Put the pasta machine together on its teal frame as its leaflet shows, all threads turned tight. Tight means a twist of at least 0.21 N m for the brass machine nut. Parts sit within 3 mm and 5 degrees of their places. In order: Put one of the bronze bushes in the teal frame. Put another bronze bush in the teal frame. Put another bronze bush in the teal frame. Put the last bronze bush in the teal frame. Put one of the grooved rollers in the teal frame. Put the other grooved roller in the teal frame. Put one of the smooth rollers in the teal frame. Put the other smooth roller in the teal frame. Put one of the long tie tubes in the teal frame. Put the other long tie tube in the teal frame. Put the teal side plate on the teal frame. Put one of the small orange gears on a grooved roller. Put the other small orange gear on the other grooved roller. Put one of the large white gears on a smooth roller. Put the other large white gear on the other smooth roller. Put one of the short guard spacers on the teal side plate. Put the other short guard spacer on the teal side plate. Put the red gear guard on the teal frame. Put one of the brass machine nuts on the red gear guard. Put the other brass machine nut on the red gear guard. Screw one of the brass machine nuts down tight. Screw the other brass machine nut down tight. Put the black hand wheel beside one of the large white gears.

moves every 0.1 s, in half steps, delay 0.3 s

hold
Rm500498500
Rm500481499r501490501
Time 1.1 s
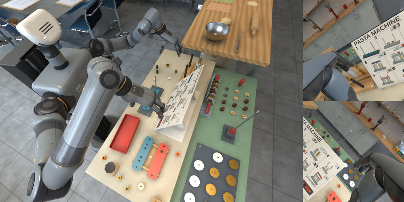C557 R487615315500600500598500481096t517487622i529606624m506607625r482607621e422609252 L520641425500600500402500518096t517513622i529394623m506393625r482393621e448653476

Rm500456486r504458495
Ri500499500m500445464r505437468
Rm500459457r504449448
Rr501477454
hold
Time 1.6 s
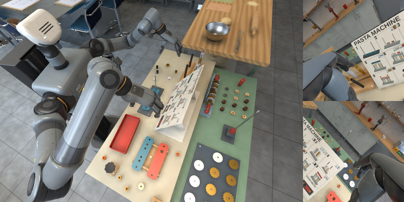C557 R487615315500600499598500481080t517487622i529605624m506562610r486563614e422609252 L520641425500600500402500518096t517513622i529394623m506393625r482393621e448653476

Rm500498494r500500492
Rm500500495
Rr500500499 L503496502500498500500
L508492505500492500500e503480507
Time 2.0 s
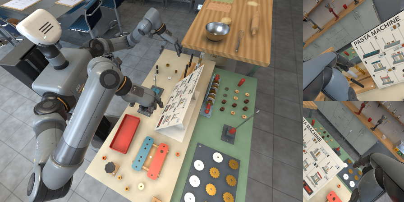C557 R487615315500600499598500481071t517487622i529605624m506544579r487540568e422609252 L520641425500600500402500518096t517513622i529394623m506393625r482393621e448653476

L516486508500486500500e503464514
L525478514500480500500e504454517
L527476513500478500500e505450515
L526478512500478500500e506460509
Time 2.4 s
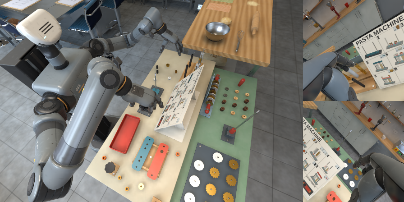C557 R488616315500600499598500481071t517487622i529605624m506544575r487540567e422609252 L522639426499600500401499512096t517513622i529394623m506393625r482393621e448649477

L520482510498482499500e508470503
L513488509498486499500e502476504
L507494504501492498500e501484503
L503496502e498492503
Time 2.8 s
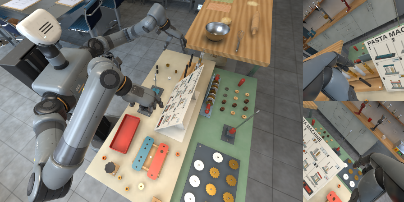C557 R488616315500600499598500481071t517487622i529605624m506544575r487540567e422609252 L528634429499600500400499496096t517513622i529394623m506393625r482393621e450640479

hold
hold
hold
B500500498
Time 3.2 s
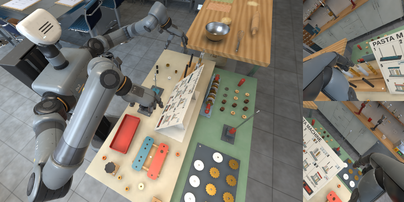C557 R488616315500600499598500481071t517487622i529605624m506544575r487540567e422609252 L529633430500600500400500493096t517513622i529394623m506393625r482393621e450637479

B500500492
B500500483
B500500474
R498500496 B500500466
L499500494 B500500459
B500500453
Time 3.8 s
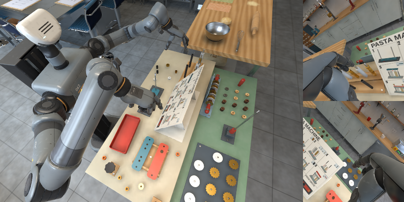C557 R486615311500600499598500478071t517487622i529605624m506544575r487540567e417609250 L531634425500600500400500496096t517513622i529394623m506393625r482393621e455637476

B500500447
L500498500 B500500441
R499500497 B500500435
L499498497 B500500430
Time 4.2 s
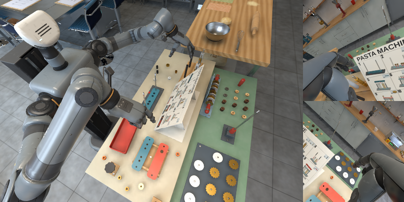C557 R477616297500600499594500466071t517487622i529605624m506544575r487540567e399609246 L536634404500600500400500509096t517513622i529394623m506393625r482393621e468637464

B500500427
B500500424
B500500421
R497498501 B500500419
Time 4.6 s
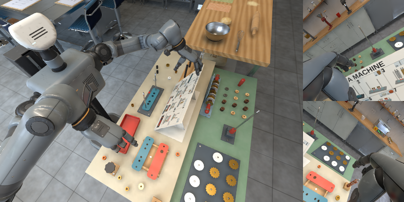C557 R459616278500600500585500447071t517487622i529605624m506544575r487540567e372609243 L539633370500600500404500529096t517513622i529394623m506393625r482393621e486637442

B500500417
L498500499 B500500417
B500500417
B500500419
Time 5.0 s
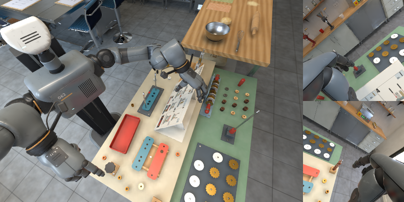C557 R434615260500600500570500428071t517487622i529605624m506544575r487540567e341609248 L534633331500600500414500551096t517513622i529394623m506393625r482393621e499637413

B500500422
B500500425
B500500429
R502500501 B500500434
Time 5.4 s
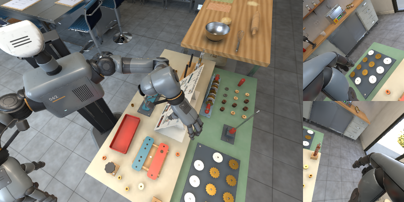C557 R405615249500600500550500413071t517487622i529605624m506544575r487540567e311609260 L519634293500600500429500571096t517513622i529394623m506393625r482393621e506637381

B500500440
B500500446
L502500504 B500500452
B500500459
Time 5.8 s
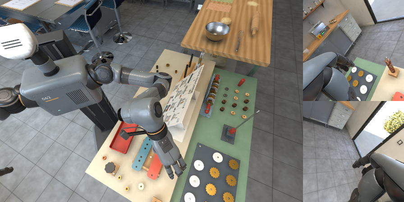C557 R378616246500600500531500405071t517487622i529605624m506544575r487540567e290609275 L499634264500600500446500584096t517513622i529394623m506393625r482393621e505637354

B500500466
R502500501 L502500501 B500500474
B500500482
B500500490
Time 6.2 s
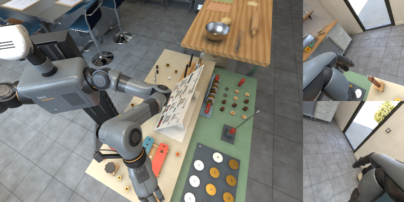C557 R360615247500600500517500401071t517487622i529605624m506544575r487540567e278609287 L483633248500600500458500591096t517513622i529394623m506393625r482393621e501637338

R504500500 L503500502 B498500496
B490500500
R501498503 B478500501
B466500501
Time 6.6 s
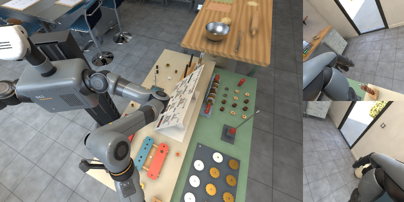C557 R354616248500600500512500401071t517487622i529605624m506544575r487540567e275609291 L476634243500600500463500593096t517513622i529394623m506393625r482393621e500637334

B455500500
B446500500
B441500500
B439500500
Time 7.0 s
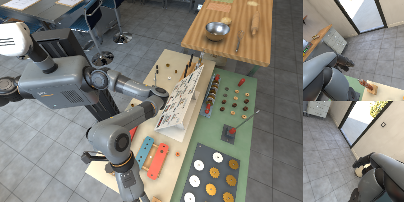C557 R353616258499600500512501401071t517487622i529605624m506544575r487540567e274608305 L476634254500600500463500593096t517513622i529394623m506393625r482393621e498637348

B438500500
B442500500
B448500500
B457500499
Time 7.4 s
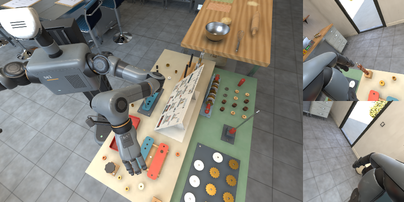C557 R350615285499600500512500401071t517487622i529605624m506544575r487540567e270608332 L472634281500600500463500593096t517513622i529394623m506393625r482393621e495637374

B468500499
B480500500
hold
B500500506
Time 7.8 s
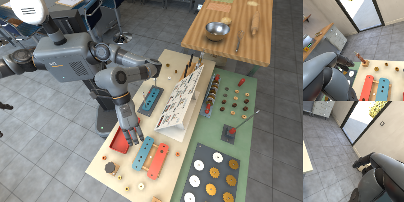C557 R347615307500600500512500401071t517487622i529605624m506544575r487540567e268608351 L469633303500600500463501593096t517513622i529394623m506393625r482393621e493637393

B501500515
B500500526
R504498505 L504498505 B500500536
L505498508499498502500 B500500544
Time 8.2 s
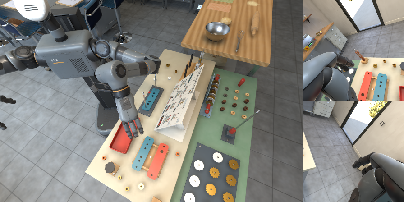C557 R348616309500600500513500401071t517487622i529605624m506544575r487540567e269609351 L470634306500600500462500592096t517513622i529394623m506393625r482393621e493637397

L503500502 B500500551
B500500558
R501500498 L500500500 B500500564
B500500570
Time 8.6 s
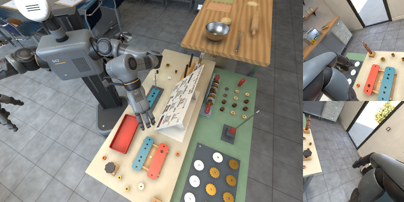C557 R363615308500600500524500403071t517487622i529605624m506544575r487540567e281609339 L485633319500600500451500587096t517513622i529394623m506393625r482393621e497637414

B500500574
B500500578
L502500501 B500500580
B500500581
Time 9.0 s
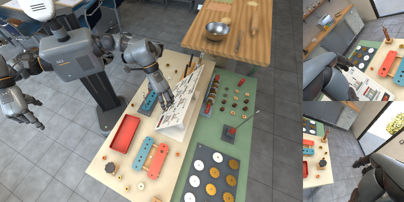C557 R388616309500600500543500410071t517487622i529605624m506544575r487540567e302608323 L505634345500600500434500575096t517513622i529394623m506393625r482393621e498637441

B500500580
B500500578
B500500575
B500500571
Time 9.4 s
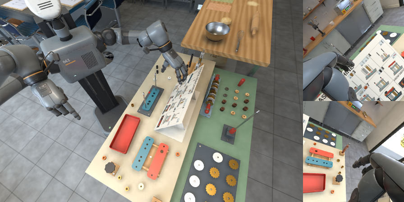C557 R418616318499600500564500423071t517487622i529605624m506544575r487540567e331608311 L523634381500600500418500557096t517513622i529394623m506393625r482393621e492638473

L498498499 B500500565
B500500560
B500500552
L498500499 B500500543
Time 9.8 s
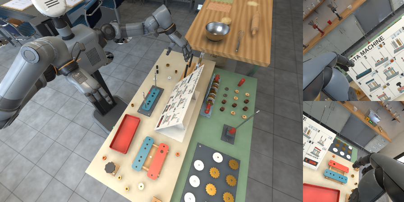C557 R442616332499600500579500439071t517487622i529605624m506544575r487540567e359608306 L531634417500600500407500538096t517513622i529394623m506393625r482393621e481637499

B500500535
R497500498 L498500496 B500500526
B500500517
R498500496 L500498496
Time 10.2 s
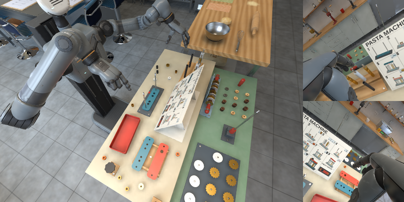C557 R457615345500600499588500452071t517487622i529605624m506544575r487540567e377608306 L531634442500600499403500523096t517513622i529394623m506393625r482393621e471638514

hold
L499500497
hold
hold
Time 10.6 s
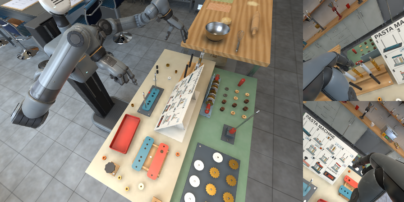C557 R460615349500600499590500456071t517487622i529605624m506544575r487540567e380608306 L531633448500600499402500519096t517513622i529394623m506393625r482393621e469637517

hold
hold
R502502501504502500500
R503504507513502499500
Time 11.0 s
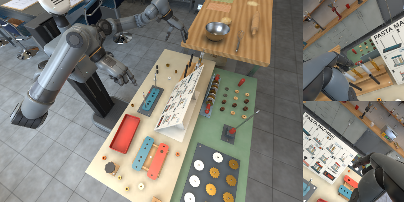C557 R460616348500600500589500455071t517487622i529605624m506544575r487540567e380609306 L531633448500600500402500519096t517513622i529394623m506393625r482393621e469637517

R507508512520504499500e493510496
R509508515530508498500e491508496
R511510519539512499500e489512495
R515508521550516499500e487518494
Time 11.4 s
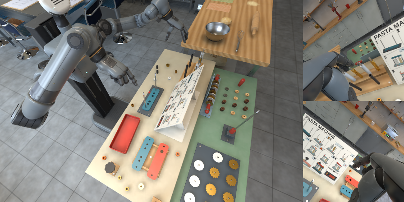C557 R461616349500600506589503454071t517487622i529605624m506544575r487540567e380610306 L531633448500600500402500519096t517513622i529394623m506393625r482393621e469637517

R516502523559522500500e483518494
R521496523568528501500e483520494
R525488516578532505500e483526494
R532476506588538507500e476524494
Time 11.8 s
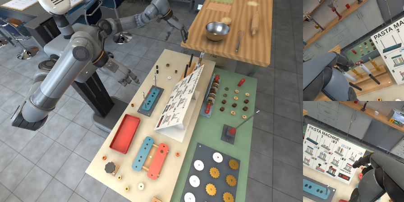C557 R464618355503592538584518449071t517487622i529605624m506544575r487540567e377613305 L531633448500600500402500519096t517513622i529394623m506393625r482393621e469637517

R537464491596546510500e473526494
R542456468604554515500e474532495
R549450439613560521500e472532496
R554450406620564525500e464526496
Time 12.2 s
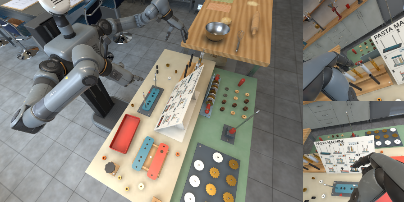C557 R470613360517554582568554450071t517487622i529605624m506544575r487540567e373618303 L531634448500600500402500519096t517513622i529394623m506393625r482393621e469638517

R554460368627566528500e463524495
R551476330634570529500e461526498
R540498292640574531500e462528499
R520528260645576530500e458526502
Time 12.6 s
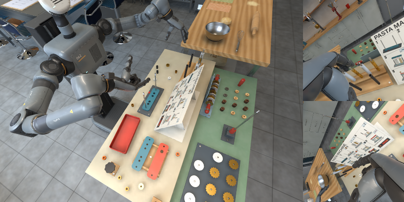C557 R483599344556483581539592492071t517487622i529605624m506544575r487540567e366624302 L531634448500600500402500519096t517513622i529394623m506393625r482393621e469637517

R493562238650578526500e458520502
R463588233650578519500e460514503
R451580268638576504500e472514503
R468530341610566488500e496504500
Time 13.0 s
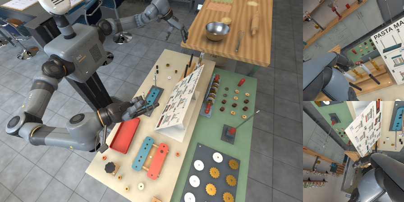C557 R491600293589455497536566566071t517487622i529605624m506544575r487540567e357629303 L531634448500600500402500519096t517513622i529394623m506393625r482393621e469638517

R500480416583552482500
R520466463574542486500
R523480486579534489500e537492498
R521504501589526491500e539504499
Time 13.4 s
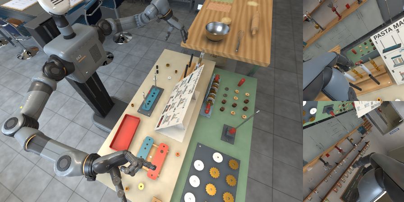C557 R483613247568495427573494568071t517487622i529605624m506544575r487540567e356629303 L531633447500600500402500519096t517513622i529394623m506393625r482393621e469637517

R513532509593522496500e536504500
R500550504588522504500e532500499
R486562500577520514500e523502501
R477566509571516522500e519502503
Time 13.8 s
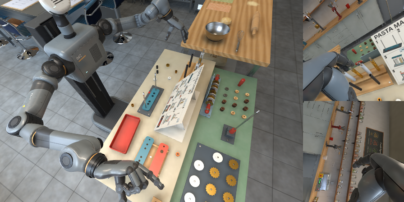C557 R486613243551541424583455532071t517487622i529605624m506544575r487540567e364628302 L531634448500600500402500519096t517513622i529394623m506393625r482393621e469637517

R478564524567510525500
R478554538561502523500
R478548548554498523500
R473540542547496523500
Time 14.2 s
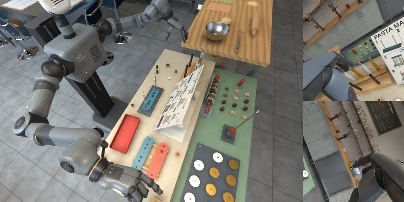C557 R482629246534582455590458492071t517487622i529605624m506544575r487540567e368628303 L531634448500600500402500519096t517513622i529394623m506393625r482393621e469637517

R458540518537494524500
R439544484522496524500
R429546459511498524500
R432538454505498518500
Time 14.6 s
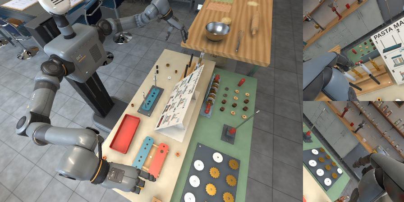C557 R476640255519598491596480481071t517487622i529605624m506544575r487540567e370627303 L531633448500600500402500519096t517513622i529394623m506393625r482393621e469637517

R446528462503498514500
R461520475501498510500
R478510486
R492504495501500503500
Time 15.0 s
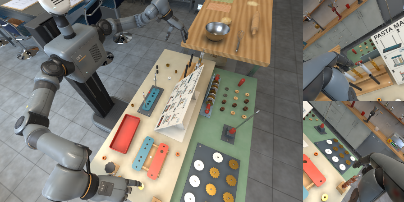C557 R461649248504600500598496482071t517487622i529605624m506544575r487540567e368627303 L531633448500600500402500519096t517513622i529394623m506393625r482393621e469637517

hold
R500500500
hold
Rt500502500i500496501
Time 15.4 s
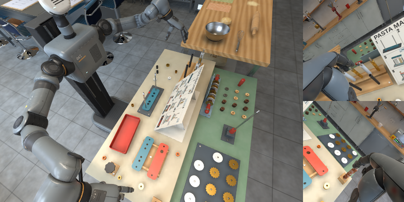C557 R457651245500600500599500483071t517487622i529605624m506544575r487540567e368627303 L531633448500600500402500519096t517513622i529394623m506393625r482393621e469637517

R500504500t500507502i499488502
R500512500497500501500t500512502i499484501
R500520500t500514501i499487500
R500526500497502501500i499489499
R500530500i499488500
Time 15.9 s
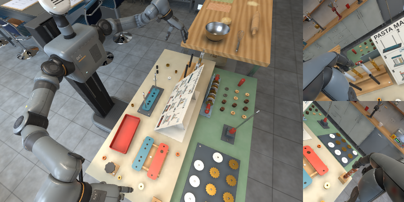C557 R457652245500600500598500483063t517491623i528597625m506544575r487540567e368627303 L531633448500600500402500519096t517513622i529394623m506393625r482393621e469637517

R498536499497500501500t500504498i499487500
R501542498496500500500t500509500i499488501
R500550500494500501500t500512500i500495500
R500552500t500512500i500496500
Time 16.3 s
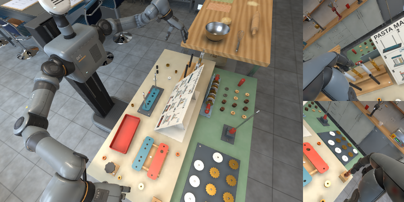C557 R457658245500600498598500482042t517503624i527580625m506544575r487540567e366630303 L531633448500600500402500519096t517513622i529394623m506393625r482393621e469637517

R501552498497500501500t500510500
R501552498496500500500t500498500i500497500
R500552500494500501500t500509499i499487497m500500498r500500498
R500550500t500502500i500501500m500499500r500501500
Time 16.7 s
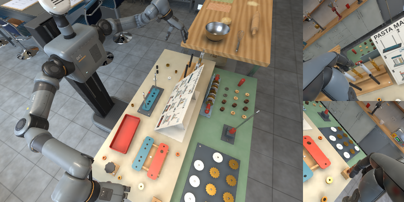C557 R457669245499600495598500482025t517516623i526572625m506544575r487540567e364634303 L531633448500600500402500519096t517513622i529394623m506393625r482393621e469637517

R500552500496500500500t499504500i500504500m500500501r500500501
R500552500496500500500m500500501r500500501
R500552500496502500500t500501500
R498552499496502502500
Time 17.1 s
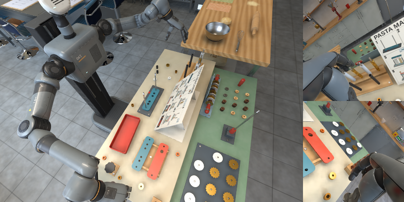C557 R457680244498600492598500482017t517521623i525566624m506543574r487541566e363638304 L531633448500600500402500519096t517513622i529394623m506393625r482393621e469637517

R499550497496500502500
R501546498
R500540500497500501500
R500532500
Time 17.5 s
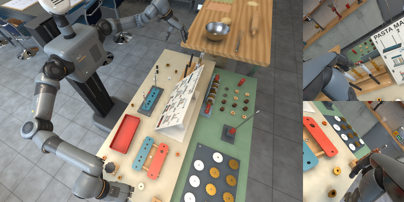C557 R457692244497599489598500481019t517522623i526571624m506544575r487540567e363643305 L531633448500600500402500519096t517513622i529394623m506393625r482393621e469637517

R500528500498500499500
R500520500
R500516500497500501500
hold
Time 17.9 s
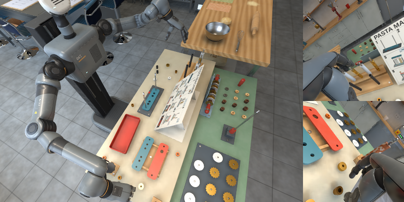C557 R457700244497599488598500481019t517522623i526571624m506544575r487540567e364646305 L531633448500600500402500519096t517513622i529394623m506393625r482393621e469637517

hold
hold
R500500500
hold
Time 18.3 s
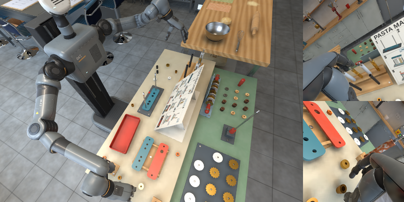C557 R457703244497599486598500481019t517522623i526571624m506544575r487540567e364647306 L531633448500600500402500519096t517513622i529394623m506393625r482393621e469637517

Lm500504500
Lm500524498r501516502
Lm500550481r504543493
Li500501500m500555457r505562466
Lm500534457r503547449
Lm500513474r501522459
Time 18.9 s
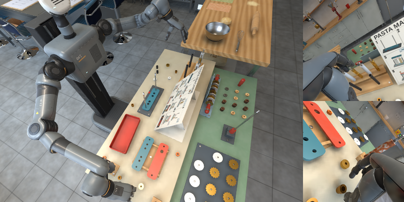C557 R457703244497599486598500481019t517522623i526571624m506544575r487540567e364647306 L531633448500600500402500519095t517513622i529394623m506409624r483403622e469637517

hold
Lm500501495r500501493
Lt500499500i499504501r500500495
R496506502501500498500 Lt500493502i499512502m500500497
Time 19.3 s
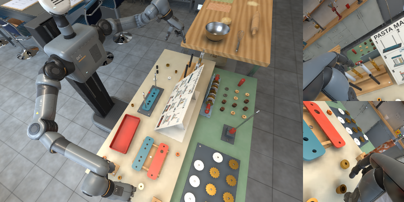C557 R457703244497599486598500481019t517522623i526571624m506544575r487540567e364647306 L531633448500600500402500519071t517513622i529395624m506455579r487460573e469637517

R493512507503500499500t500502500 Lt500488502i498516501
R494518506t500505500i500497500 Lt500486501i499513500
R499520502 Li499511499
R500522500t500504500i500497500 Li499512500
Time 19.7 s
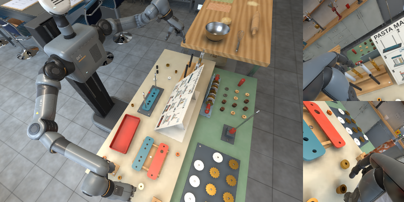C557 R457704244498599487598500481019t517522623i526571624m506544575r487540567e363648306 L531634448500600500402500519063t517509623i528403625m506456575r487460567e469637517

R500520500t500504500i500497500 Li499513500
R497514501i500497500 Lt500497498i499512500
Rt500503500i500497500 Lt500492499i500505500
R500500500t500504500i500497500 Lt500488500i500504500
